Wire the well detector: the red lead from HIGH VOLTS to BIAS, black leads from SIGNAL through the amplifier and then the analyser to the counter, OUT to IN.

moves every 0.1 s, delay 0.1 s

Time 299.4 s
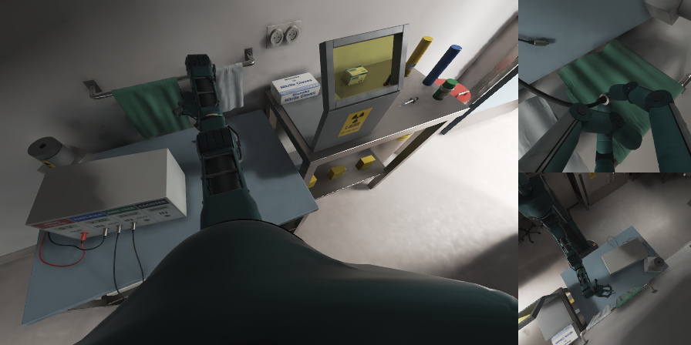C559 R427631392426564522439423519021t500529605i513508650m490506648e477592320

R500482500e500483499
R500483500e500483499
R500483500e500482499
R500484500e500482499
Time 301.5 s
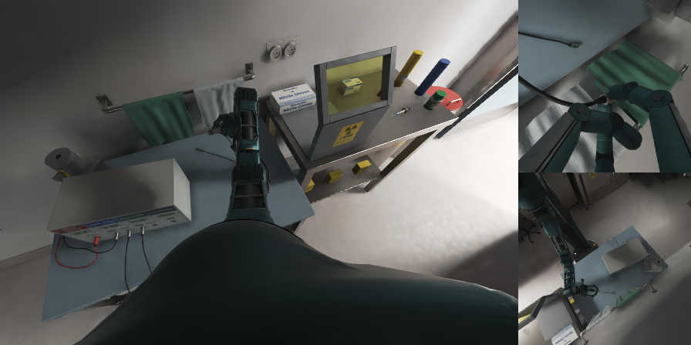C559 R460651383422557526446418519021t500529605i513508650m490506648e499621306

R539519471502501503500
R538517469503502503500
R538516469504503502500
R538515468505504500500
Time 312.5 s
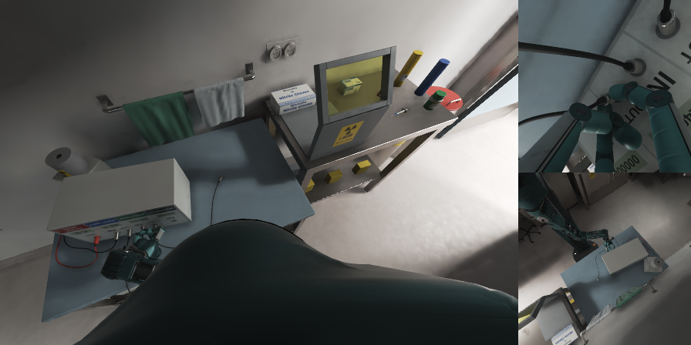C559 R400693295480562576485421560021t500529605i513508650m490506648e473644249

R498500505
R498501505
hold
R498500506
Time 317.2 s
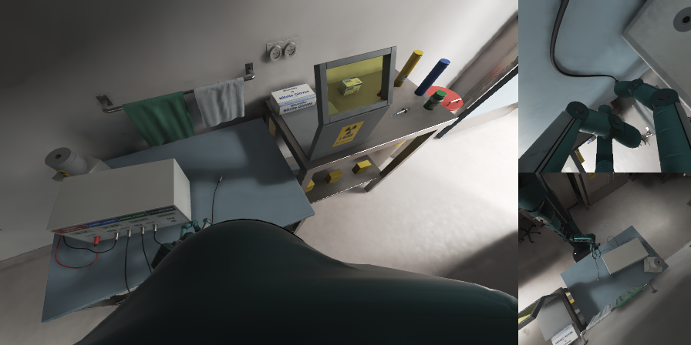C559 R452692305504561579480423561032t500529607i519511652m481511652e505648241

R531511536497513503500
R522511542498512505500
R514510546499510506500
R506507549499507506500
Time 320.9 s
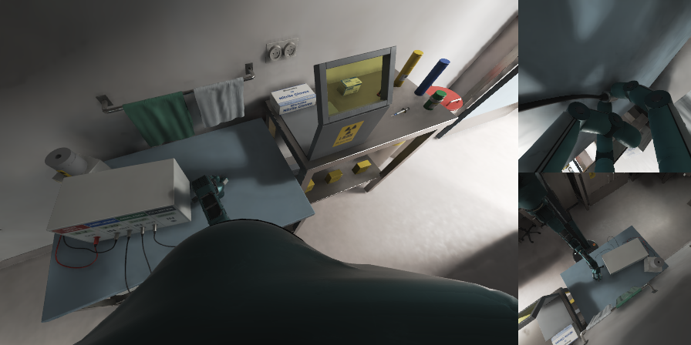C559 R454705358504564577504423564022t500529607i515509653m491505648e484643269

Rm517490487
Rt500500499
Rt500500498
Ri484491491
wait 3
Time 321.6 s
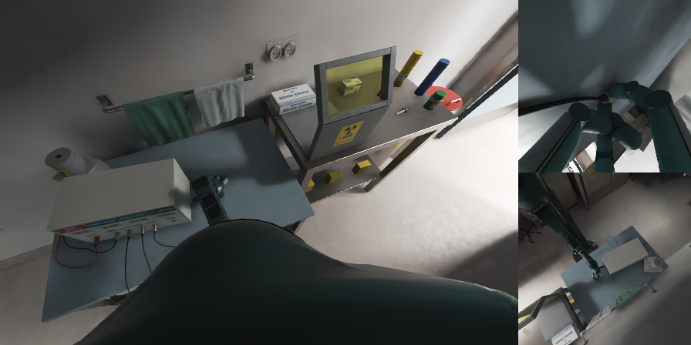C559 R454705358504564577503423564022t500529605i515509652m491505648e484643269

hold
hold
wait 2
R500498498
R500494498
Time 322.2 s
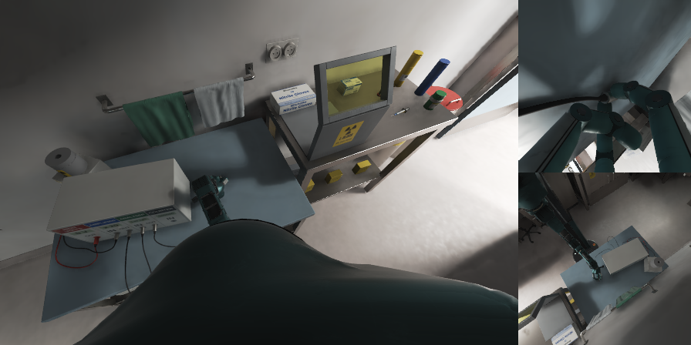C559 R454704358505564576503424564022t500529605i515509652m491505648e485643269

R500488500
R501485501
R501485500
R500487500
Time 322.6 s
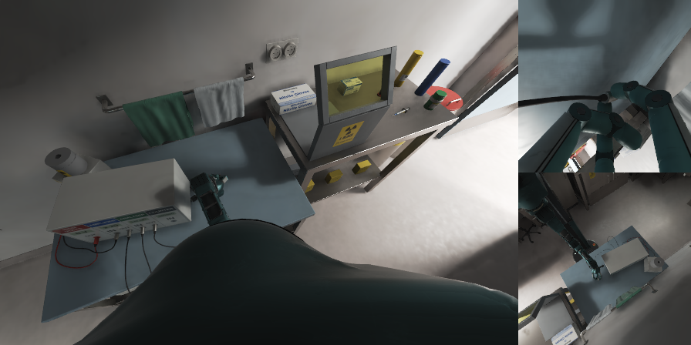C559 R454699358505565576503424564022t500529605i515509652m491505648e485643268

R499490500
R499493501
hold
hold
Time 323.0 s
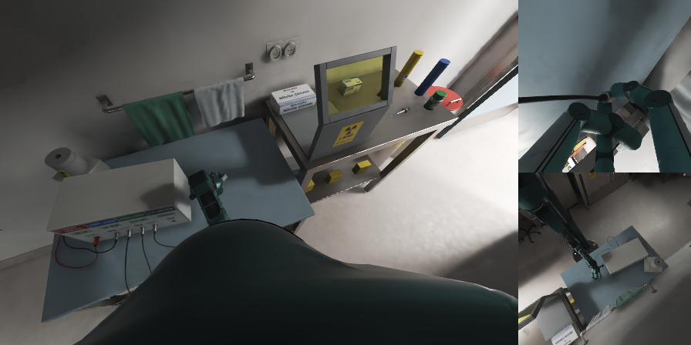C559 R454696358505565576503424564022t500529605i515509652m491505648e485643268

hold
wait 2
R511500485501502497500
R522499470502504494500
R522498459503504494500
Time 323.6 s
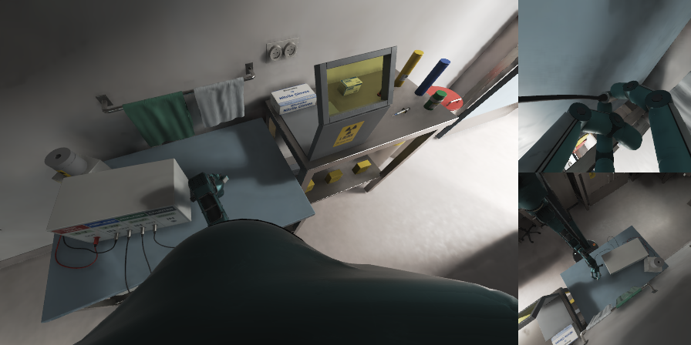C559 R459696351510563577502423563022t500529605i515509652m491505648e488645262

R515497453502503495500
R507497450
R499497451
R492497452499499500500
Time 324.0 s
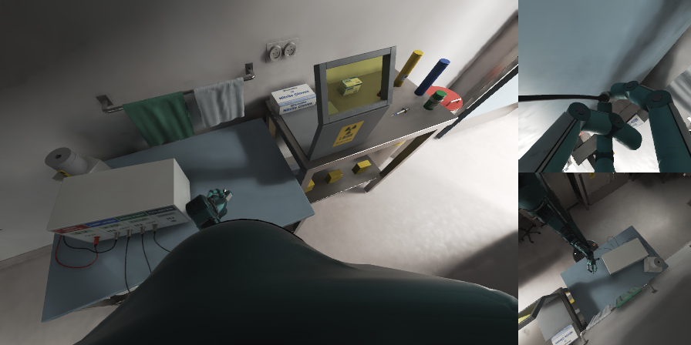C559 R463694330514561578500422562022t500529605i515509652m491505648e497648246

R487497452497497501500
R483497453496495502500
R479496455496494503500
R473496458495492503500
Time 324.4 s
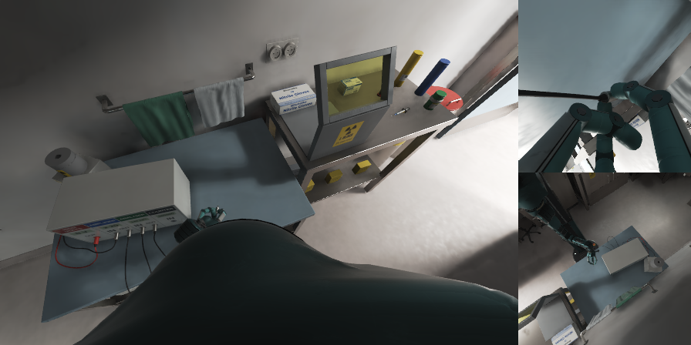C559 R454692307506566575497425566022t500529605i515509652m491505648e505648240

R467496462495490502500
R462494468496488502500
R458492474497487503500
R456490482499488503500
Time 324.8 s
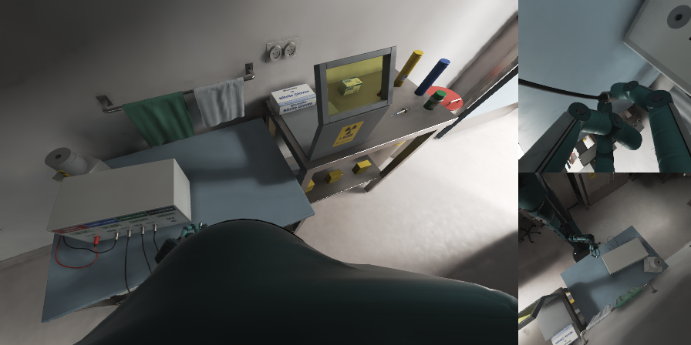C559 R440690294493569572489428568022t500529605i515509652m491505648e503648242

R458489489500489502500
R465490495501491502500
R472491499501493502500
R479492501501495501500
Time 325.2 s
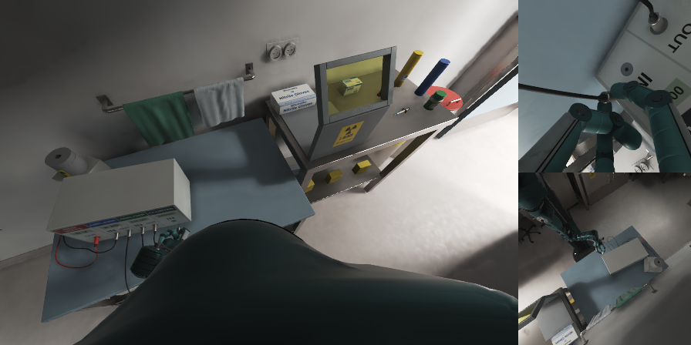C559 R424685291481568571482426565022t500529605i515509652m491505648e494648245

R485493502501496501500
R492496501
hold
R500500500
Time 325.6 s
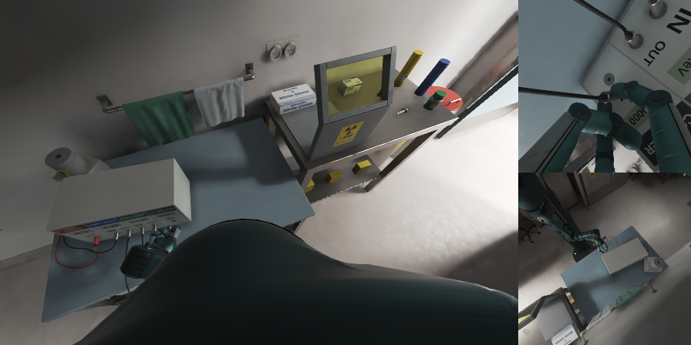C559 R420683292478567571480426564022t500529605i515509652m491505648e491647246

hold
hold
R500507501501499500500
R500514503
R500515505501499500500
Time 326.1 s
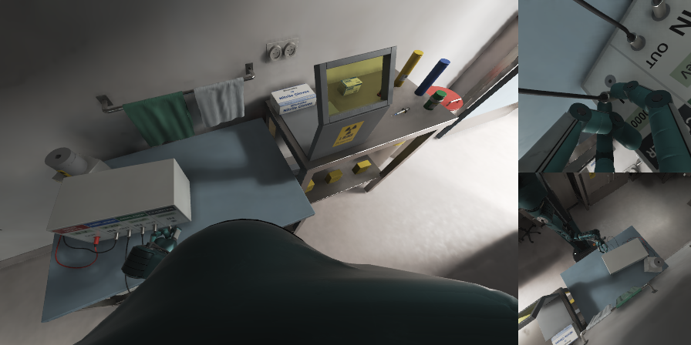C559 R419686292478566571480425563022t500529605i515509652m491505648e491648246

R500514507501498501500
R499512507
R499509507
R499506506
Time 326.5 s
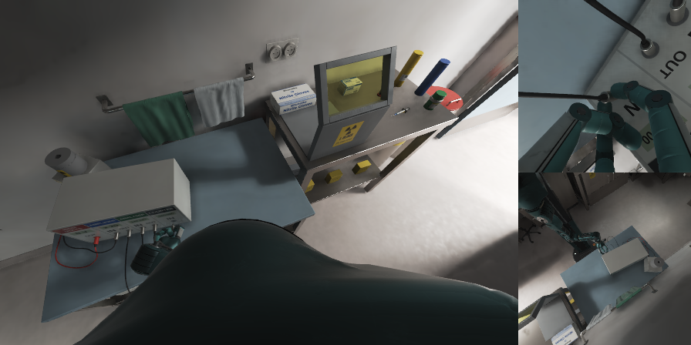C559 R419692295476565572479424562022t500529605i515509652m491505648e492648246

R499504504501499500500
hold
hold
hold
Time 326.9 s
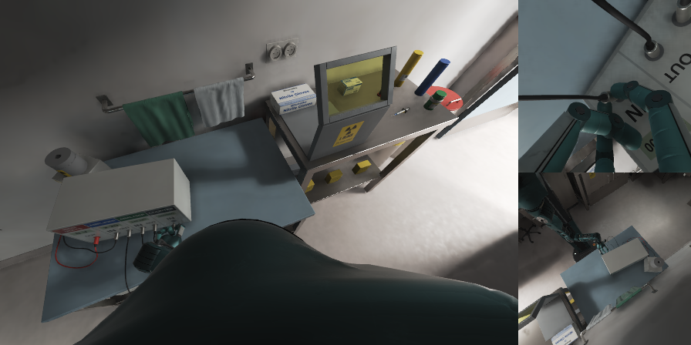C559 R419693296475565572479424561022t500529605i515509652m491505648e492648246

hold
hold
R500500502498501500500
R499500504497502500500
R499500506
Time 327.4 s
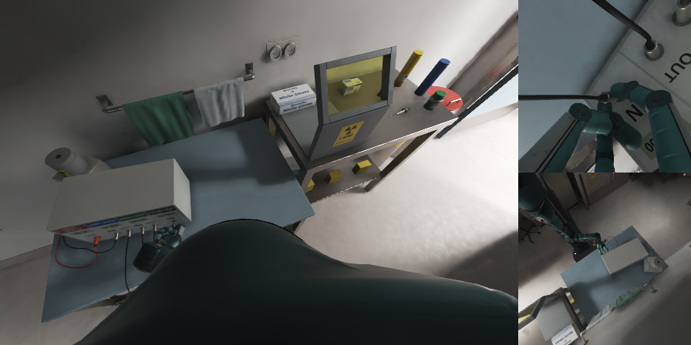C559 R419693297476566571479425563022t500529605i515509652m491505648e491647246

R499500506
R499499504
R499499503
R498500503
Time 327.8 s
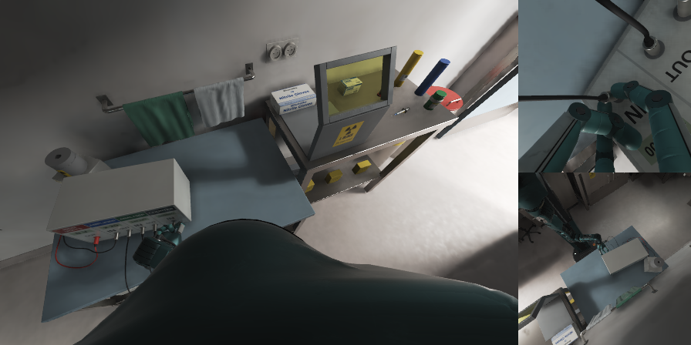C559 R418693299477567571479426564022t500529605i515509652m491505648e490647247

hold
R499501503
hold
R500500504
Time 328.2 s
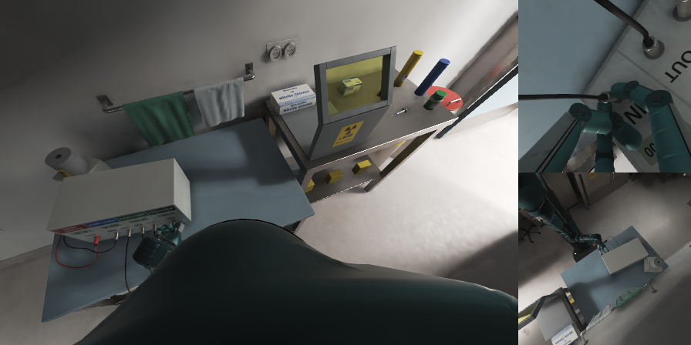C559 R418693299477567571479426564022t500529605i515509652m491505648e490647247

hold
R499500505
R498500506
hold
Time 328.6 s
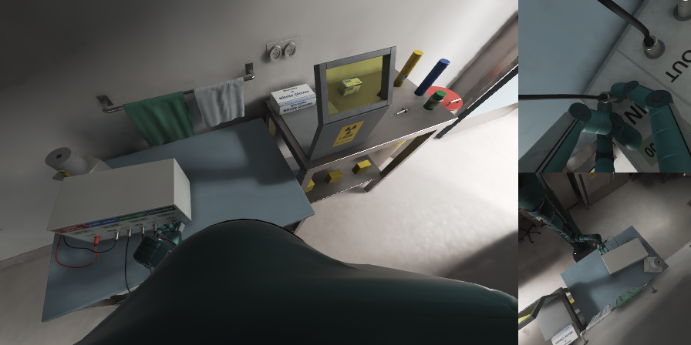C559 R418693299476567570479426564022t500529605i515509652m491505648e490647248

hold
hold
hold
hold
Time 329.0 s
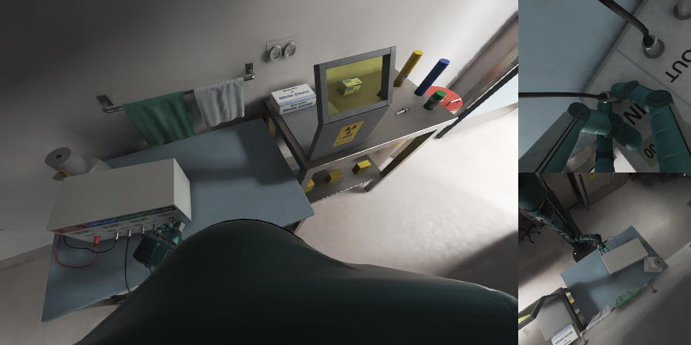C559 R418693300477567570479426564022t500529605i515509652m491505648e489647247

hold
R499499505
hold
R498500505
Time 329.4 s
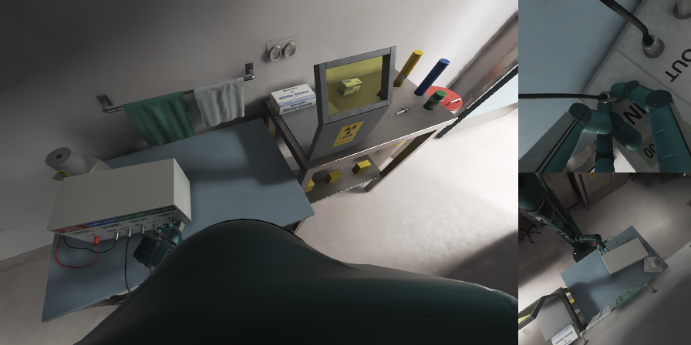C559 R418693300476567570479426564022t500529605i515509652m491505648e489647248

R498500506
hold
R498499506
hold
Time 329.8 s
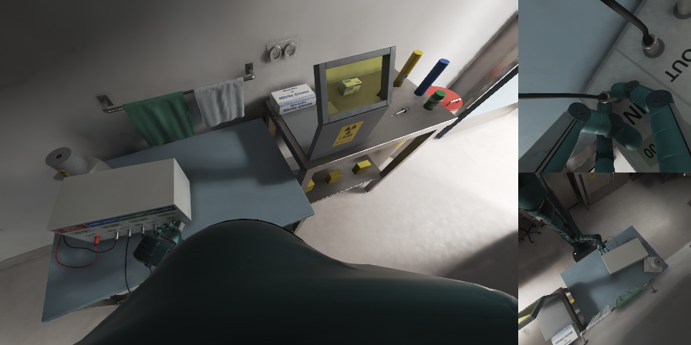C559 R418693300477567570479426564022t500529605i515509652m492505647e489647248

hold
R499500504
R500500502
hold
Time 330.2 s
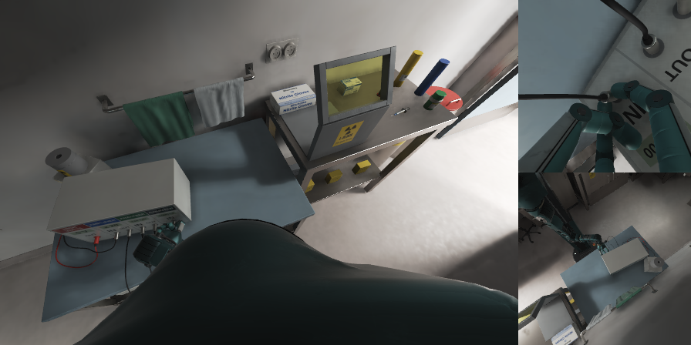C559 R418693300476567570479426564022t500529605i515509652m492505648e490647247

R500500502
hold
hold
Rt500500501i503502500m491505499
Rt500500502i504503500
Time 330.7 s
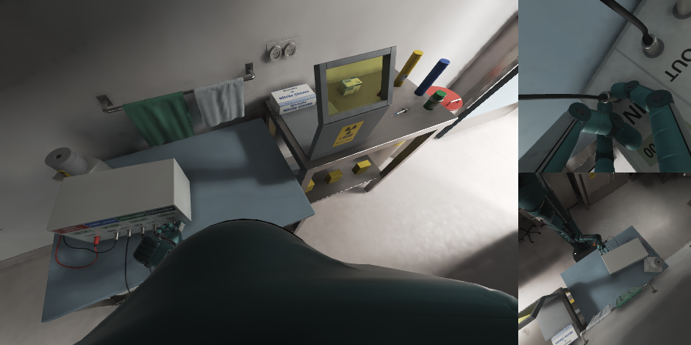C559 R418693300476567570479426564022t500529605i515509652m491505647e490647247

Ri506503500m491505499
Ri503502501m490506500
Ri499500500m497502503
Rt500500498m501499503
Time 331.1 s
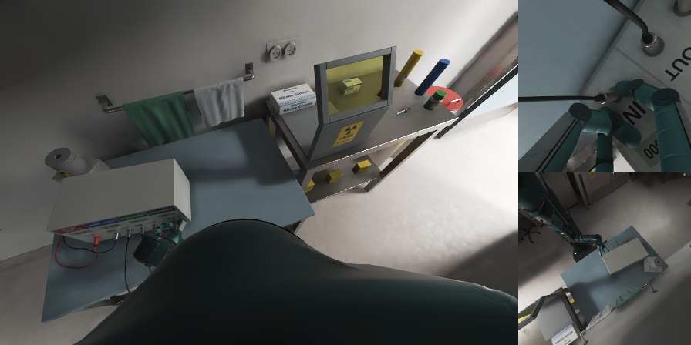C559 R418693300477567571480426564034t500529607i520511653m480512647e490647247

Ri497499500m505497503
Rm503498503
Rm501500503
Rt500500501
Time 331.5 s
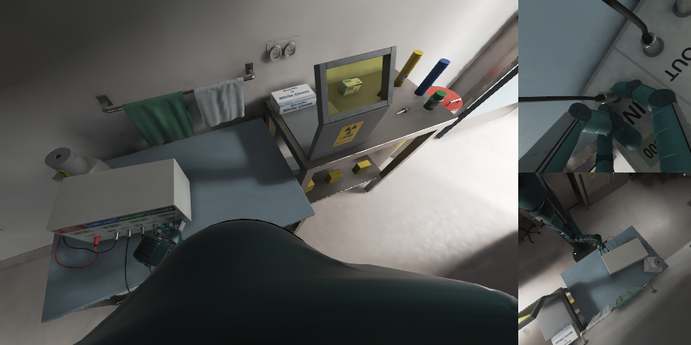C559 R418693300477567571480426564030t500530605i517510653m483510652e490647247

hold
Rt500500502
R500500499
R501500495500502500500
R501500491500503500500
R501500490500503499500
